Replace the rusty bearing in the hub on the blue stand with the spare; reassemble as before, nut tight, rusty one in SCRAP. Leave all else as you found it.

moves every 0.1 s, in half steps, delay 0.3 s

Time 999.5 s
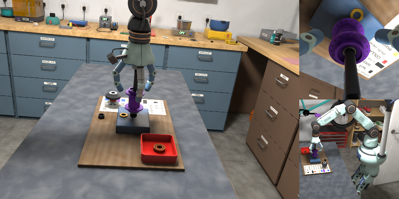C523 R496569428501600507478494597075t500455646i540523646m461523646e420465418

R501424502493462500500t500512500i490494500m510494500
R501422502493466500500t500512500i489494500m510494500
R500434500493474500500t500512500i489494500m510494500
R500450500496482501500t500512500i489494500m510494500
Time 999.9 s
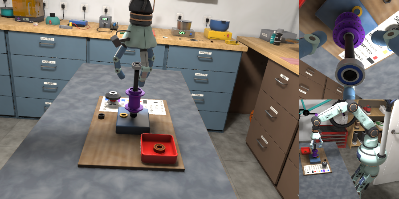C523 R496556428501600504462497592065t500460647i535520647m465520646e416461418

R500472500498490501500t500512500i489493500m510494500
Rt500511500i490494500m510494500
Rt500505498i493496497m506496498
Rt500516492i480488488m520489489
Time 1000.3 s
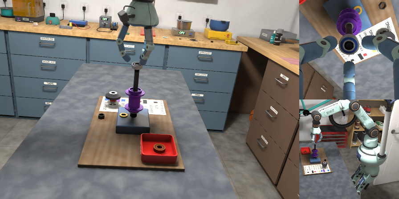C523 R496543428500600500446500584035t500475647i522513647m477513647e412458419

Rt500504498i494496497m505497497
Rt500512495i485491492m515492492
Rt500515492i482490487m518490487
Rt500497502i503502502m497502502
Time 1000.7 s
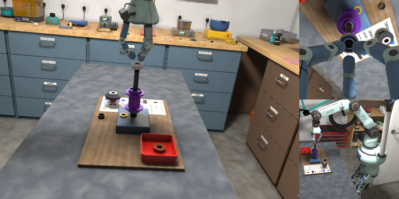C523 R496542428500600500445500584004t500489643i507504642m491505642e412458419

Rt500492505i509506506m492505506
Rt500491504
Rt500495503
hold
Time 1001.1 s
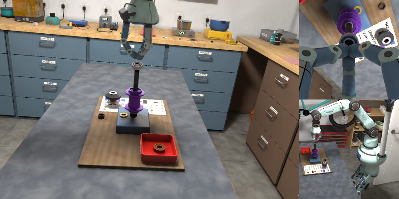C523 R496543428500600500446500584000t500491643i506503642m493504642e412458419

hold
R501506502
R501512502
R500512500
R500510500
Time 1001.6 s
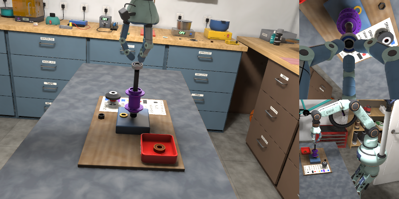C523 R496543428500600500446500584016t500484647i514508647m486508647e412458419

R500508500
R500510500
R499512498
R499516498m499501501
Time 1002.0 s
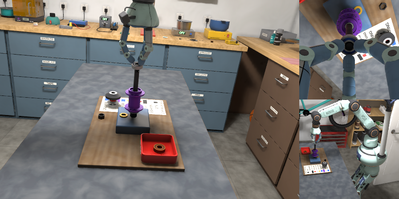C523 R496545428500600500446500584016t500484647i514508647m486508646e413459419

R499520498i501500500
R500524497
R502528499t500499500
R502530499
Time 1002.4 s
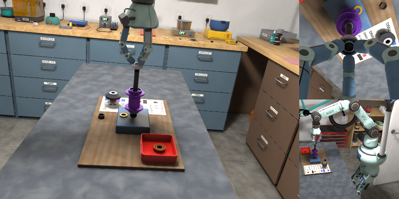C523 R496545428500600500446500584016t500484647i513508646m486508646e413459419

R499526498
R499522498i502499501
hold
Rm501500500
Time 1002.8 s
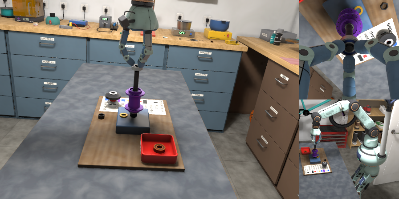C523 R496547428501600500446500584016t500485646i513509646m486508646e414459419

R500522497t500502499i498498499m504498498
R500530497
R499542498
R499548498
R499550498
R499550498
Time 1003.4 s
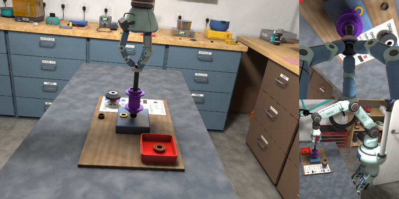C523 R496548428501600500446500584015t500485645i512508645m486509646e414459419

R499550498
R499550498
R499550498
R499546498
